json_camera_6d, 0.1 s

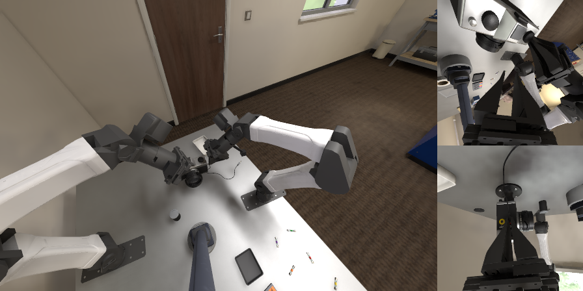R -30 71 622, -69 61 40, 39 77 -50, 5. L -100 74 510, 66 45 60, 58 -81 -3, 20. Camera 640, 0 -63 -77
{"right": {"position": [-0.030, 0.071, 0.622], "rotation": [0.608, 0.185, 0.772, 0.394, 0.774, -0.496], "gripper": 0.005}, "left": {"position": [-0.100, 0.074, 0.510], "rotation": [-0.470, -0.369, 0.802, 0.581, -0.813, -0.034], "gripper": 0.020}}

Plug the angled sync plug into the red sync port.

{"right": {"position": [-0.030, 0.071, 0.622], "rotation": [0.620, 0.192, 0.761, 0.382, 0.773, -0.506], "gripper": 0.000}, "left": {"position": [-0.100, 0.074, 0.510], "rotation": [-0.469, -0.370, 0.802, 0.582, -0.813, -0.035], "gripper": 0.020}}
